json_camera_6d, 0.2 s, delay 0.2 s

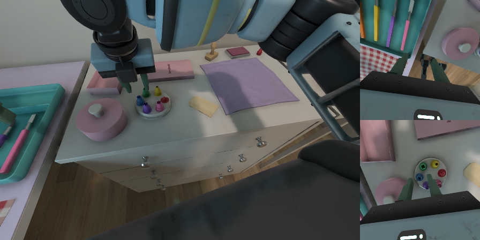R -115 -91 358, -6 34 94, 98 -16 12, 36. L -338 2 223, -1 57 82, 95 -25 18, 60. Base. Head -18 55. Camera 1141, 0 -57 -82
{"right": {"position": [-0.115, -0.091, 0.358], "rotation": [-0.191, -0.925, 0.328, 0.980, -0.160, 0.119], "gripper": 0.036}, "left": {"position": [-0.338, 0.002, 0.223], "rotation": [-0.313, -0.783, 0.538, 0.950, -0.254, 0.182], "gripper": 0.060}, "base": [0.000, 0.000, 0.000], "head": [-0.314, 0.960]}

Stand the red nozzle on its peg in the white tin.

{"right": {"position": [-0.056, -0.128, 0.367], "rotation": [-0.176, -0.922, 0.343, 0.983, -0.146, 0.114], "gripper": 0.038}, "left": {"position": [-0.338, 0.002, 0.223], "rotation": [-0.313, -0.783, 0.538, 0.950, -0.254, 0.182], "gripper": 0.060}, "base": [0.000, 0.000, 0.000], "head": [-0.314, 0.960]}
